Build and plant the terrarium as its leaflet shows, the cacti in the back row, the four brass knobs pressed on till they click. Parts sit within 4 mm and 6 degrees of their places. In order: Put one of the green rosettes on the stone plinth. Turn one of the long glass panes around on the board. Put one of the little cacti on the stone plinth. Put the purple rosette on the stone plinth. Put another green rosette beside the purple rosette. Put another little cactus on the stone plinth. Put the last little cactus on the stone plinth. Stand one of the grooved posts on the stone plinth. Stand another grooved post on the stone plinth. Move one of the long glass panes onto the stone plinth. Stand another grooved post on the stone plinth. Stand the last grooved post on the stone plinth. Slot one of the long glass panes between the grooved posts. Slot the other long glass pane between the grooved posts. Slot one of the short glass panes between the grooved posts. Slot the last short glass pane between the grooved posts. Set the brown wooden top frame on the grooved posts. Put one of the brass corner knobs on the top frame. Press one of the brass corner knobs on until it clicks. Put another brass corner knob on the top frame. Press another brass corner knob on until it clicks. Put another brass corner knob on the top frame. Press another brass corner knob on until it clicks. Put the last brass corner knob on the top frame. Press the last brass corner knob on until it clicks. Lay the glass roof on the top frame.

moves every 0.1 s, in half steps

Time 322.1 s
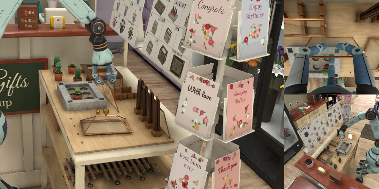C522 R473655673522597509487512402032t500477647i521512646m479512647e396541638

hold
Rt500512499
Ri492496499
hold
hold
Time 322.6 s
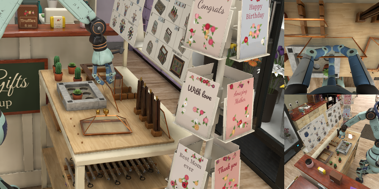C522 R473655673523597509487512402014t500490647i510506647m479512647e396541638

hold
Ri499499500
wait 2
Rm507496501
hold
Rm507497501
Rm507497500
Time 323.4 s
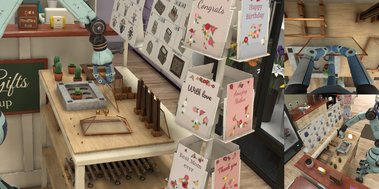C522 R473655673523597509487512402009t500490646i509505647m484509648e396541638

Rm509495498
Rm506496498
hold
Rm504497498
Rm505496497
Rt500500501i499501500m507495496
Rm508495495
Rm508495494
Rt500501499i495498500m501500500
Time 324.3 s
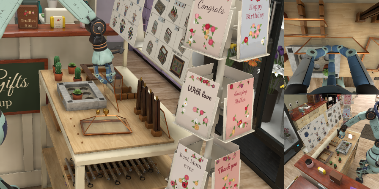C522 R473655673523597509487512402004t500490648i509505647m491505647e396541638

hold
Rt500502499i496499499
Rt500510495i489494492m514492491
Rt500519489i479488482m524486482
Rt500524484i472485475m530483475
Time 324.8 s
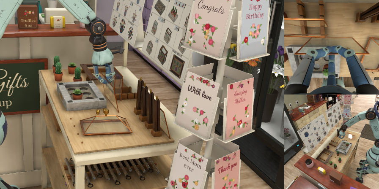C522 R473655673522597509487512402000t500493646i505503646m491505646e396541638

hold
hold
R501482499500498500500t500521486i474485477
R504464498500492500500
R507452498500480500500
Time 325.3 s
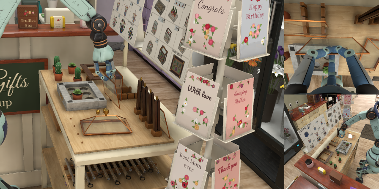C522 R473650673522597510492512401000t500494645i505503645m492505646e395540638

R508448497500470500500
R511444496500466500500
R511446496500464500500
R511454496499462499500
R508460497499462499500m528483477
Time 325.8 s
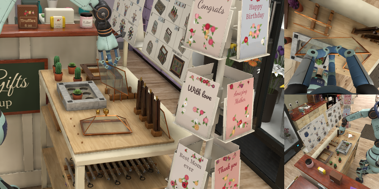C522 R476637672518597516524512404000t500494645i505503645m492505646e392538634

R507466498500464500500
R507470498500464500500
R507478498500464500500
R504480498500464500500
R504482498499462501500
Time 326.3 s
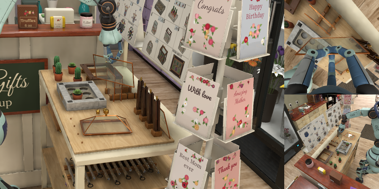C522 R477630672511597522556512418000t500494645i505503645m492505646e393539633

R504484498499464501500
R504488498500464500500
R503488500500464500500
R503488500500462500500
R503488500500462500500
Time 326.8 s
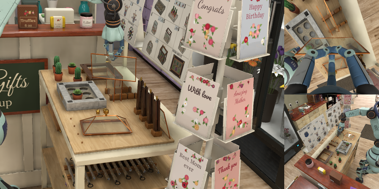C522 R478627672503597524581512442000t500494645i505503645m492505646e396540633

R503490500500464500500
R504490498500464500500
R504490498500464500500
R503490500500464500500
R503490500500464500500
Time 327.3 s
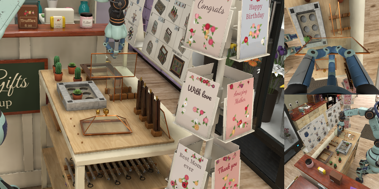C522 R478624671495597523595512473000t500494645i505503645m492505646e400543634

R503488500500464500500
R503490500500464500500
R501490501500462500500
R501488501500462500500
R503488500500464500500
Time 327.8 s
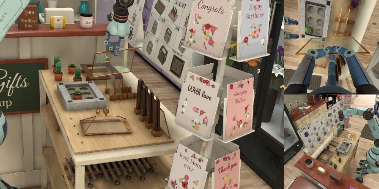C522 R479621671487597520599512507000t500494645i505503645m492505646e404546635

R503490500499464501500
R503490500499464501500
R503490500500464500500
R503490500500462500500
R501490501500462500500
